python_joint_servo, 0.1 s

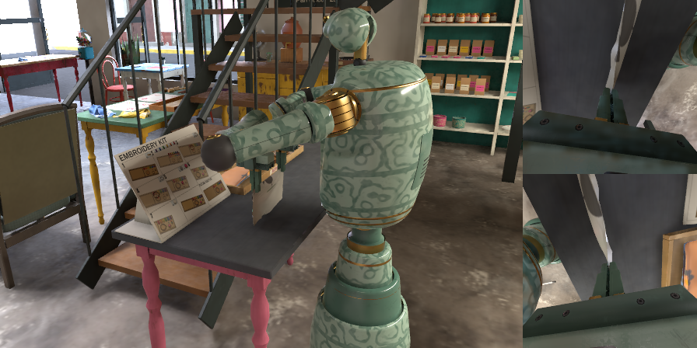R joints 80 21 -89 121 113 -115 47, 328 -36 973, 0 0 -100, 100 1 0, 2. L joints 77 49 -86 135 112 -112 33, 322 172 973, 0 0 -100, -100 -2 0, 2. Torso joints 370. Base. Camera -313 1370 1520, 43 -83 -35, -89 -45 -2
right.servo_j([1.393, 0.362, -1.545, 2.107, 1.980, -2.011, 0.817])
right.gripper.move(0.002)
left.servo_j([1.345, 0.847, -1.494, 2.350, 1.947, -1.959, 0.578])
left.gripper.move(0.002)
torso.move(0.370)
base.move(0.000, 0.000, 0.000)

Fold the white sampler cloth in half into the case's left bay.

right.servo_j([1.425, 0.432, -1.524, 2.144, 2.015, -2.011, 0.792])
left.servo_j([1.399, 0.774, -1.495, 2.315, 1.995, -1.975, 0.615])
left.gripper.move(0.000)
